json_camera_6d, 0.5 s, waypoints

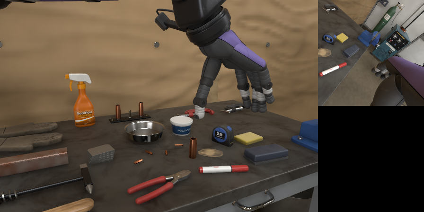R 123 2 394, 0 96 27, 92 -11 39, 93, tips 15 -10 122, 21 103 119, 4 105 123, -13 105 119, -28 101 98. Base. Camera 1240, 0 -96 -27
{"arm": {"position": [0.123, 0.002, 0.394], "rotation": [-0.402, -0.251, 0.881, 0.916, -0.109, 0.387], "gripper": 0.093, "thumb": [0.015, -0.010, 0.122], "index": [0.021, 0.103, 0.119], "middle": [0.004, 0.105, 0.123], "ring": [-0.013, 0.105, 0.119], "little": [-0.028, 0.101, 0.098]}, "base": [0.000, 0.000, 0.000]}

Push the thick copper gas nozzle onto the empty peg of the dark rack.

{"arm": {"position": [0.123, 0.002, 0.395], "rotation": [-0.402, -0.251, 0.880, 0.915, -0.107, 0.388], "gripper": 0.093, "thumb": [0.015, -0.010, 0.122], "index": [0.021, 0.103, 0.119], "middle": [0.004, 0.105, 0.123], "ring": [-0.013, 0.105, 0.119], "little": [-0.028, 0.101, 0.098]}, "base": [0.103, 0.000, 0.001]}
